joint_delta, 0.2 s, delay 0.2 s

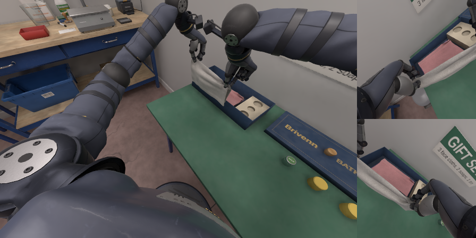R joints 111 10 -96 90 -101 98 -74, 544 4 201, -6 3 -100, 87 -50 -7, 1, tips 17 34 125, 25 51 126, 8 50 124, -10 43 56, -22 41 51. L joints 77 30 -45 76 66 -90 0, 653 183 202, -6 4 -100, -83 55 7, 0, tips 17 -47 121, 25 -62 126, 6 -60 125, -10 -43 56, -22 -42 51. Torso joints 595. Base. Camera 115 29 496, 53 24 -81, 41 -91 0

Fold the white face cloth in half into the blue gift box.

R501501500502500500501499t501535484i493482492m496488493r500500500l501500500 L500501500502499500501500t502482491i496518493m500511495r500500500l500500500 B500500500
